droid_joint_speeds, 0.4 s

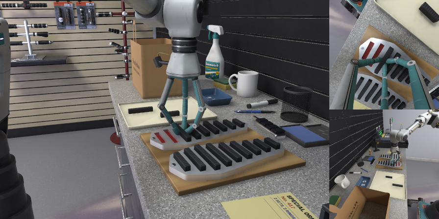R joints 130 41 -124 111 112 -72 46, 569 -189 36, -1 1 -100, 97 23 -1, 10, tips 0 -13 199, 7 8 198, -9 7 198. Torso joints 289. Base. Camera 432 -833 323, 13 94 -33, 99 -14 -1

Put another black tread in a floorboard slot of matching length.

[0.00, 0.00, 0.00, 0.00, 0.00, 0.00, 0.00, 0.92, 0.000, -0.026, 0.008, 0.005, 0.017, 0.003, -0.005, 0.015, 0.003, 0.000, 0.000, 0.000, 0.000]
